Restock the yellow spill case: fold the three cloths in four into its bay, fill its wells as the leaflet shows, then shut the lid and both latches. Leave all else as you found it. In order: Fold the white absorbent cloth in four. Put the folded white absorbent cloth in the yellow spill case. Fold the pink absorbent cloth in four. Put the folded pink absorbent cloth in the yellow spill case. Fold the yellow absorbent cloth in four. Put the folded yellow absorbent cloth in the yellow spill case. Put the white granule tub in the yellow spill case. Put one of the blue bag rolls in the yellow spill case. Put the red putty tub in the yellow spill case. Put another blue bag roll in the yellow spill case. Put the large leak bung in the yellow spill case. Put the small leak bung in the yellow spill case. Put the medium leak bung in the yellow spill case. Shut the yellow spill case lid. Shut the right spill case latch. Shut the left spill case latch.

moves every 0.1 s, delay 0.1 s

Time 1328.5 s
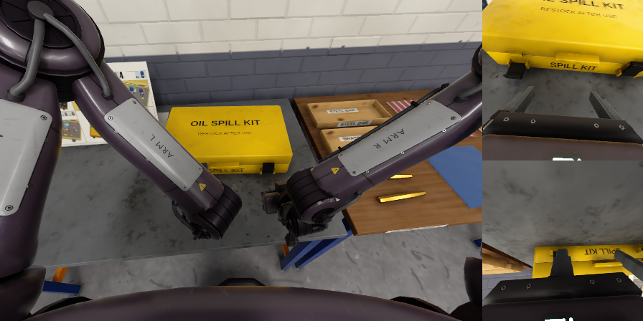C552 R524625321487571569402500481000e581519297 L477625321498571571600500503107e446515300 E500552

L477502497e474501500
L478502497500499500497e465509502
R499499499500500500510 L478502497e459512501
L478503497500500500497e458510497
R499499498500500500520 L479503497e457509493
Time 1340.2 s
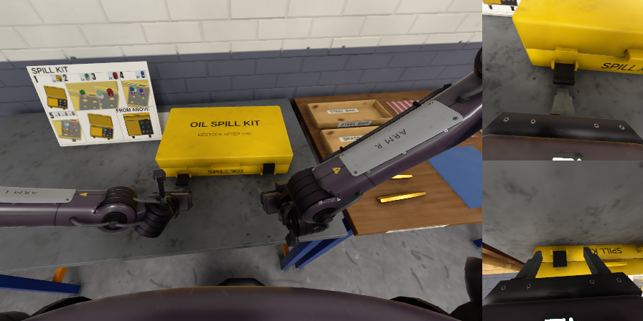C552 R524625321487571569402500481080e582519297 L449637325498571571600500503000e379546269 E500552

hold
L501500502
L501500504e501504501
L501499506e501506499
L500499506e501505499
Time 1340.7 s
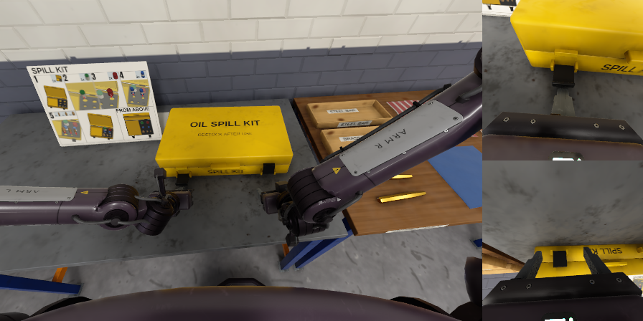C552 R524625321487571569402500481080e582519297 L449637327498571570600500503000e379547269 E500552

L500495504e500503498
L500490501
L500489501
L500491502
L500491503
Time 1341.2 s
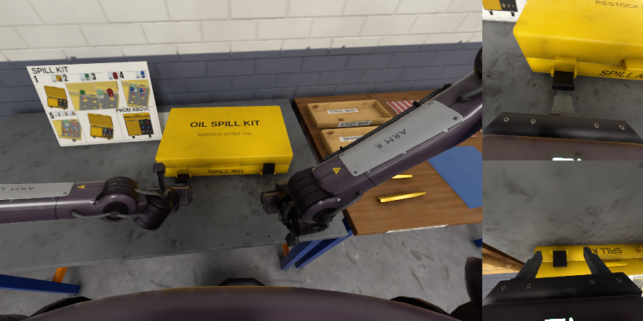C552 R524625321487571569402500481080e582519297 L449633329498571570600500503000e378548268 E500552

L500491503
L501492503
L501492503
L501493503
L501493504
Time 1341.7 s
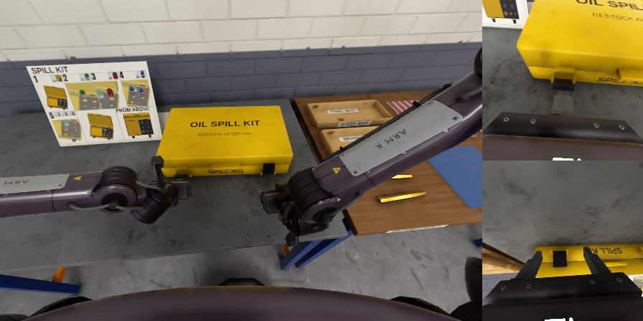C552 R524625321487571569402500481080e582519297 L449629331498571571600500503000e378547268 E500552

L500494504
L500495505
L500496505
L501496505
L501496505
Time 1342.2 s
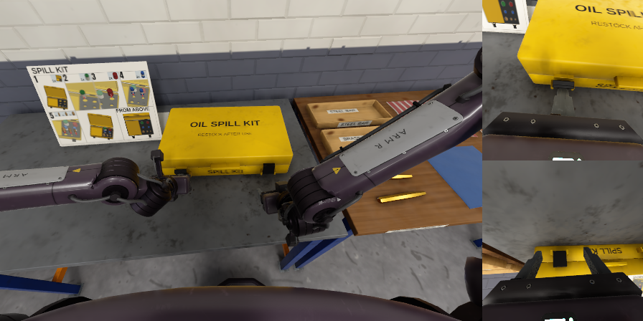C552 R524625321487571569402500481080e582519297 L449627334498571570600500503000e379546269 E500552

L500497506
L500498506
L501498505
L501498503
hold
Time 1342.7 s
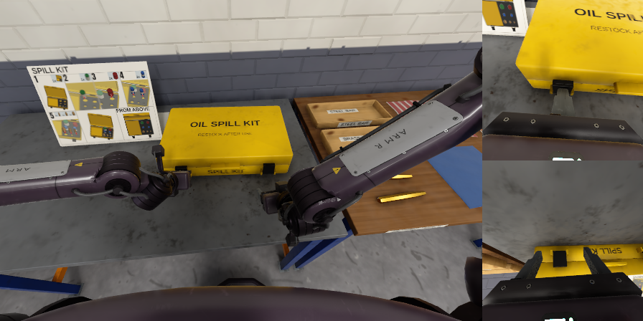C552 R524625321487571569402500481080e582519297 L449626336498571570600500503000e379546270 E500552

hold
L500498497
L500496490
L501496485
L502496484500500500513
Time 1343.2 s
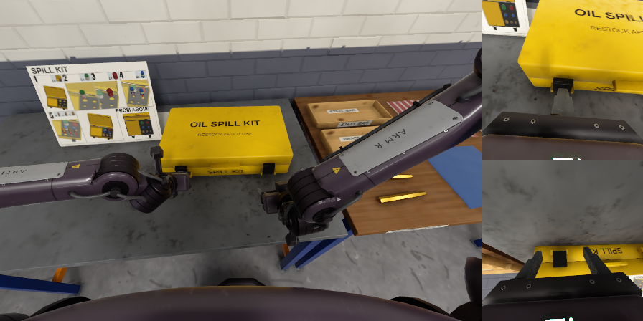C552 R524625321487571569402500481080e582519297 L449625333498571570600500503000e378546268 E500552

L501497485
L500497487500500500527
L501497488
L501497488500500500540
L501498488
